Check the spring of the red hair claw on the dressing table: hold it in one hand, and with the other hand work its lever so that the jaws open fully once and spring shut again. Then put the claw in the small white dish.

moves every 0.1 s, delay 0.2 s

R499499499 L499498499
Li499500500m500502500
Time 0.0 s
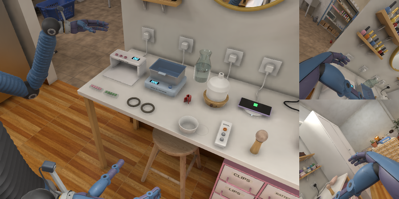C541 R497623326576507564564477427116t515473639i523611642m506611642r489611637e378730308 L444619530595509470472481406116t515527639i523389642m506389642r489389637e321714524

Li497500500m499521499r500512501
Li495500500m499554482r499550491
Li494500500m500566458r500572464
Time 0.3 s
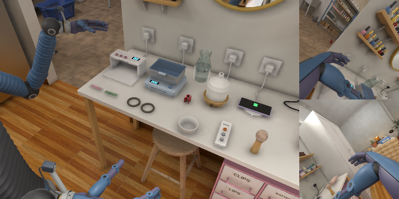C541 R497623326576508564564477427116t515473639i523611642m506611642r489611637e378730308 L444619530595509470472481406116t515527639i523389642m506390642r489389637e321714524

Li495500500m501548444r502559437
Lr502527446
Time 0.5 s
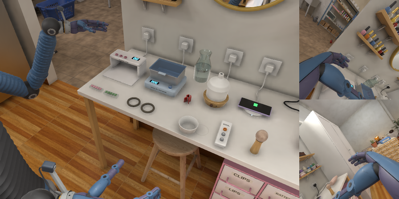C541 R497623326576508564564477427116t515473639i523611642m506611642r489611637e378730308 L444619530595509470472481406109t515527639i520389642m505418638r489410637e321714524

hold
Lm500501495r501500492
